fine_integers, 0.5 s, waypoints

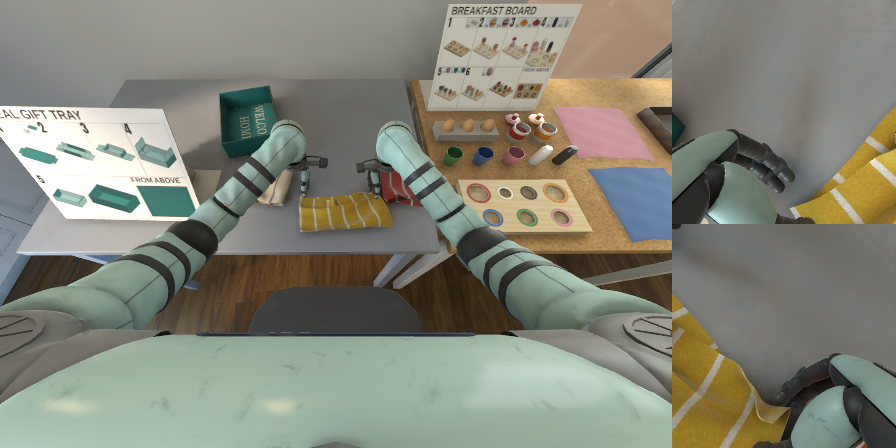R 477 -116 832, -45 -6 -89, 88 11 -45, 33, tips 13 17 104, 18 62 105, 3 62 105. L 481 94 833, -45 -1 -89, -89 -3 45, 33, tips 13 -17 104, 18 -62 105, 3 -63 105. Base. Head 0 60. Camera 96 0 1403, 43 0 -90, 0 -100 0
47687,-11633,83175,-18459,-20875,5040,3318,1255,1653,10422,1801,6249,10515,336,6214,10524,48147,9353,83286,19901,-19269,-4589,3344,1263,-1653,10425,1771,-6247,10542,325,-6266,10517,0,0,0,4,10518

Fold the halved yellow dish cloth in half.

48201,-11388,83124,-18361,-21159,4845,2879,1255,1953,10421,1801,6050,10515,337,6113,10523,48443,9419,83205,19959,-19321,-4486,3362,1286,-1677,10456,1768,-6212,10539,332,-6199,10515,-1,-5,-1,1,10517
